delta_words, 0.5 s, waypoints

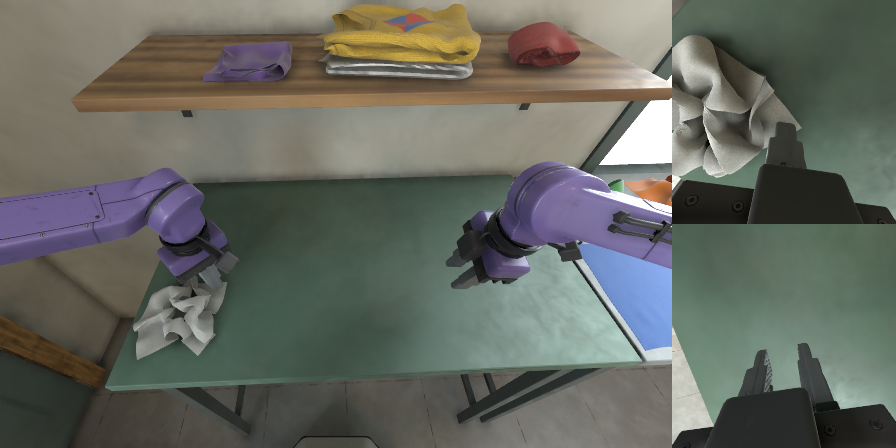R 212 431 277, -17 97 17, -2 -18 98, 30. L -233 489 294, 0 100 0, 69 0 73, 0. Base. Head 0 48. Camera 520, 0 74 67, 100 0 0

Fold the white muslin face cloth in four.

R right 0 L down 22 near 2 tipaway 0 B500500500
